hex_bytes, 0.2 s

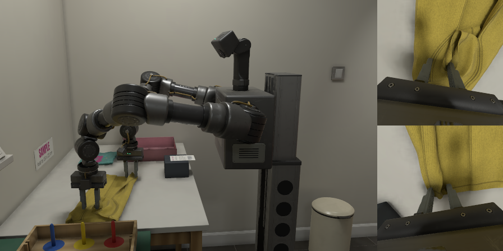R -259 511 1341, 0 100 0, -100 0 0, 30. L -346 506 1029, 0 100 0, 100 0 0, 35. Base. Camera 534, 0 21 98, 100 0 0

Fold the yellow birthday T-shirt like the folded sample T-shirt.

7FA89C7FE800800800B9A7FC7807FB800800800ADD800800800
